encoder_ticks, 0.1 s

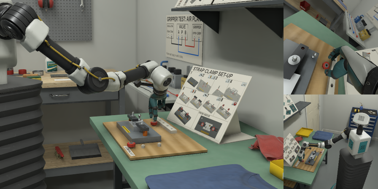R joints 41 19 57 44 -78 -56, 597 -319 56, 0 0 -100, 70 71 0, 41, tips 15 19 124, 24 75 126, 7 75 125, -10 41 66, -22 40 59. Torso joints 437. Base. Camera -741 -1287 481, 77 60 -19, 61 -79 0
2515,2260,2701,2553,1159,1408,41,15,19,124,24,75,126,7,75,125,-10,41,66,-22,40,59,437,0,0,2048

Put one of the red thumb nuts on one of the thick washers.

2513,2260,2705,2553,1158,1410,41,15,19,124,24,75,125,7,75,125,-10,41,66,-21,40,59,437,0,0,2048
